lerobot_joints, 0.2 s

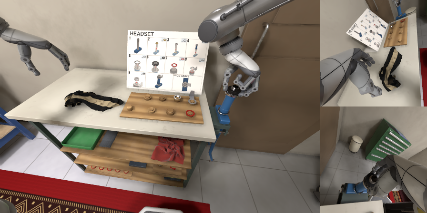R joints 139 47 -129 108 133 -93 172, 540 -238 132, 0 0 -100, -47 -88 0, 39, tips 14 21 134, 26 77 135, 6 75 135, -11 45 62. L joints 51 96 -24 98 121 -80 -26, 555 481 177, 0 0 -100, -64 77 0, 81, tips 11 -2 134, 25 -100 136, 7 -100 135, -11 -100 131. Torso joints 483. Base. Head 5 42. Camera 137 9 391, 74 6 -67, 9 -100 0
{"right_j1.pos": 138.7, "right_j2.pos": 46.7, "right_j3.pos": -129.3, "right_j4.pos": 108.4, "right_j5.pos": 133.1, "right_j6.pos": -92.8, "right_j7.pos": 171.9, "right_grip.pos": 37, "right_thumb_x.pos": 13.8, "right_thumb_y.pos": 21.4, "right_thumb_z.pos": 133.7, "right_index_x.pos": 25.9, "right_index_y.pos": 77.1, "right_index_z.pos": 135.1, "right_middle_x.pos": 6.4, "right_middle_y.pos": 75.3, "right_middle_z.pos": 134.7, "right_ring_x.pos": -10.7, "right_ring_y.pos": 44.9, "right_ring_z.pos": 61.5, "left_j1.pos": 51.5, "left_j2.pos": 95.6, "left_j3.pos": -23.6, "left_j4.pos": 97.9, "left_j5.pos": 120.6, "left_j6.pos": -80.3, "left_j7.pos": -26.0, "left_grip.pos": 78, "left_thumb_x.pos": 10.7, "left_thumb_y.pos": -2.5, "left_thumb_z.pos": 133.6, "left_index_x.pos": 24.9, "left_index_y.pos": -100.0, "left_index_z.pos": 135.6, "left_middle_x.pos": 6.8, "left_middle_y.pos": -100.1, "left_middle_z.pos": 135.4, "left_ring_x.pos": -11.5, "left_ring_y.pos": -100.4, "left_ring_z.pos": 131.2, "t1.pos": 482.8, "forward.pos": 0.0, "left.pos": 0.0, "turn_left.pos": 0.0, "pan.pos": 5.1, "tilt.pos": 41.9}

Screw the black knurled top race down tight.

{"right_j1.pos": 142.6, "right_j2.pos": 35.1, "right_j3.pos": -145.2, "right_j4.pos": 96.6, "right_j5.pos": 153.8, "right_j6.pos": -90.1, "right_j7.pos": 173.0, "right_grip.pos": 22, "right_thumb_x.pos": 15.8, "right_thumb_y.pos": 53.6, "right_thumb_z.pos": 124.4, "right_index_x.pos": 23.8, "right_index_y.pos": 61.9, "right_index_z.pos": 131.3, "right_middle_x.pos": 6.3, "right_middle_y.pos": 62.4, "right_middle_z.pos": 130.8, "right_ring_x.pos": -10.7, "right_ring_y.pos": 46.4, "right_ring_z.pos": 60.5, "left_j1.pos": 51.6, "left_j2.pos": 95.6, "left_j3.pos": -23.5, "left_j4.pos": 98.0, "left_j5.pos": 120.6, "left_j6.pos": -80.3, "left_j7.pos": -25.8, "left_grip.pos": 78, "left_thumb_x.pos": 10.8, "left_thumb_y.pos": -1.5, "left_thumb_z.pos": 133.7, "left_index_x.pos": 24.7, "left_index_y.pos": -99.8, "left_index_z.pos": 135.2, "left_middle_x.pos": 6.8, "left_middle_y.pos": -100.3, "left_middle_z.pos": 135.4, "left_ring_x.pos": -11.5, "left_ring_y.pos": -100.5, "left_ring_z.pos": 131.2, "t1.pos": 482.8, "forward.pos": 0.0, "left.pos": 0.0, "turn_left.pos": 0.0, "pan.pos": 5.1, "tilt.pos": 41.9}
